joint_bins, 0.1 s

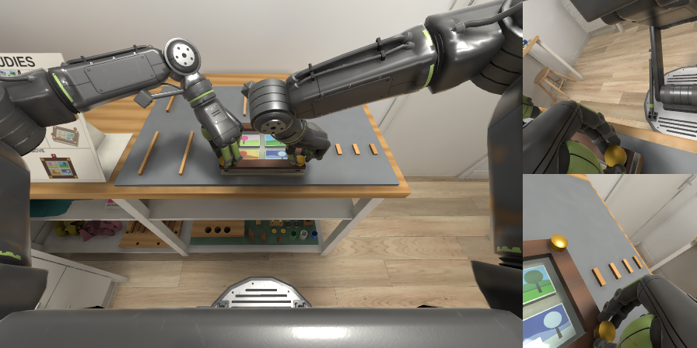R joints 114 16 -113 112 88 -100 149, 423 -98 72, -1 -1 -100, 52 -85 0, 17, tips 16 30 124, 23 62 126, 6 64 125, -10 43 56, -22 41 51. L joints 95 34 -95 87 131 -84 -84, 424 94 71, -1 0 -100, 70 71 -1, 18, tips 15 -31 124, 23 -65 125, 5 -64 125, -10 -43 56, -22 -42 51. Torso joints 317. Base. Head 0 54. Camera 97 1 456, 59 0 -81, 0 -100 0

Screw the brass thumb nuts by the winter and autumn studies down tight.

126 125 127 116 142 123 145 6 128 120 131 128 132 130 128 132 130 128 128 128 128 128 128 127 119 130 119 126 111 107 8 128 132 130 128 124 129 128 126 128 128 128 128 128 128 128 128 128 128 128 128 128
